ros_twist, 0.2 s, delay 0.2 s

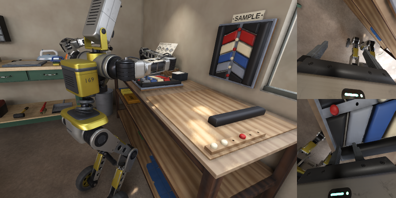R 439 -10 76, 1 0 -100, 87 -49 1, 36. L 302 296 158, 0 0 -100, 0 -100 0, 110. Base. Camera -412 -712 364, 73 56 -39, 62 -79 3

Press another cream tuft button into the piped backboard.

right_twist: {linear: {x: -0.106, y: -0.215, z: 0.003}, angular: {x: 0.00, y: 0.00, z: 0.00}}
right_gripper: {position: 0.036}
left_twist: {linear: {x: 0.000, y: 0.000, z: 0.000}, angular: {x: 0.00, y: 0.00, z: 0.00}}
left_gripper: {position: 0.110}
cmd_vel: {linear: {x: 0.000, y: 0.000}, angular: {z: 0.00}}
